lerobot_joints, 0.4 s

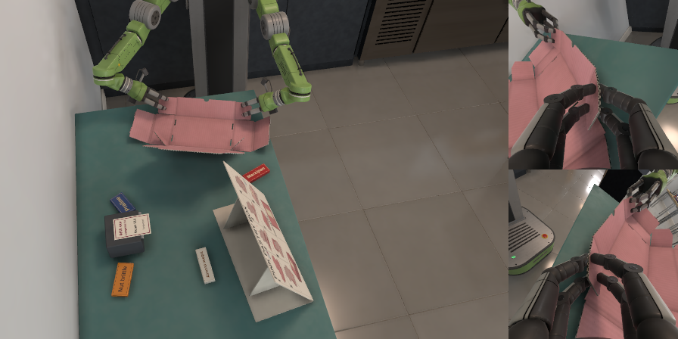R joints 20 -5 73 14 100 -137 -9, 480 -154 49, -11 80 -59, 74 46 49, 0, tips 17 -9 147, 18 3 143, -18 11 148, -18 -3 145. L joints 22 -3 72 14 102 -140 -8, 478 172 48, -11 -80 -59, -74 46 -49, 0, tips 18 10 146, 18 -3 143, -18 -11 148, -18 3 145. Torso joints 661. Base. Camera 1804 252 1428, -60 -1 -80, -8 100 4
{"right_j1.pos": 20.4, "right_j2.pos": -4.7, "right_j3.pos": 73.3, "right_j4.pos": 14.1, "right_j5.pos": 100.4, "right_j6.pos": -137.2, "right_j7.pos": -9.1, "right_grip.pos": 0, "right_thumb_x.pos": 17.1, "right_thumb_y.pos": -9.0, "right_thumb_z.pos": 147.3, "right_index_x.pos": 18.4, "right_index_y.pos": 3.4, "right_index_z.pos": 143.3, "right_middle_x.pos": -18.4, "right_middle_y.pos": 11.4, "right_middle_z.pos": 147.7, "right_ring_x.pos": -18.4, "right_ring_y.pos": -2.8, "right_ring_z.pos": 145.1, "left_j1.pos": 22.5, "left_j2.pos": -3.4, "left_j3.pos": 72.0, "left_j4.pos": 14.2, "left_j5.pos": 101.5, "left_j6.pos": -140.0, "left_j7.pos": -8.2, "left_grip.pos": 0, "left_thumb_x.pos": 17.5, "left_thumb_y.pos": 9.6, "left_thumb_z.pos": 146.3, "left_index_x.pos": 18.4, "left_index_y.pos": -2.9, "left_index_z.pos": 143.4, "left_middle_x.pos": -18.4, "left_middle_y.pos": -11.5, "left_middle_z.pos": 147.7, "left_ring_x.pos": -18.4, "left_ring_y.pos": 2.6, "left_ring_z.pos": 145.0, "t1.pos": 661.5, "forward.pos": 0.0, "left.pos": 0.0, "turn_left.pos": 0.0}

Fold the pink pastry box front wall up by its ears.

{"right_j1.pos": 22.7, "right_j2.pos": 1.2, "right_j3.pos": 71.7, "right_j4.pos": 3.3, "right_j5.pos": 103.1, "right_j6.pos": -133.8, "right_j7.pos": 16.3, "right_grip.pos": 0, "right_thumb_x.pos": 18.2, "right_thumb_y.pos": 16.5, "right_thumb_z.pos": 133.2, "right_index_x.pos": 18.4, "right_index_y.pos": -14.6, "right_index_z.pos": 134.2, "right_middle_x.pos": -18.4, "right_middle_y.pos": -26.8, "right_middle_z.pos": 122.6, "right_ring_x.pos": -18.4, "right_ring_y.pos": 17.0, "right_ring_z.pos": 133.1, "left_j1.pos": 24.7, "left_j2.pos": 2.8, "left_j3.pos": 70.1, "left_j4.pos": 3.5, "left_j5.pos": 103.9, "left_j6.pos": -136.8, "left_j7.pos": 17.4, "left_grip.pos": 0, "left_thumb_x.pos": 18.5, "left_thumb_y.pos": -14.4, "left_thumb_z.pos": 133.3, "left_index_x.pos": 18.4, "left_index_y.pos": 15.1, "left_index_z.pos": 133.4, "left_middle_x.pos": -18.4, "left_middle_y.pos": 26.7, "left_middle_z.pos": 122.6, "left_ring_x.pos": -18.4, "left_ring_y.pos": -18.3, "left_ring_z.pos": 131.8, "t1.pos": 656.7, "forward.pos": 0.1, "left.pos": 0.0, "turn_left.pos": 0.0}
